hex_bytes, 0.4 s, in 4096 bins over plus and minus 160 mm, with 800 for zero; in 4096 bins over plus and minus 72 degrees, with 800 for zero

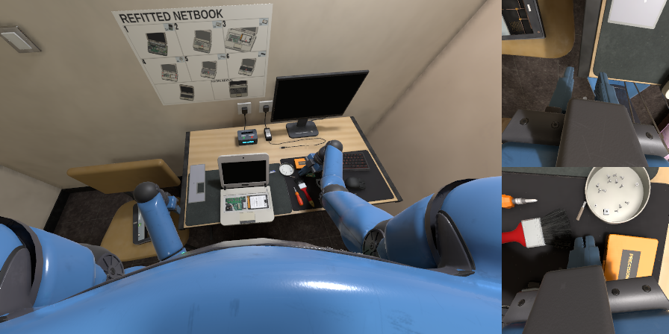R 286 843 445, -47 87 -13, -36 -5 93, 3. L -348 759 207, -1 100 0, 100 1 7, 34. Base. Head -5 60. Camera 1614, 0 87 50, 100 0 0

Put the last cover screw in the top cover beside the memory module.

9C57E07078187C183FF06800800800800800800A30800800800800800
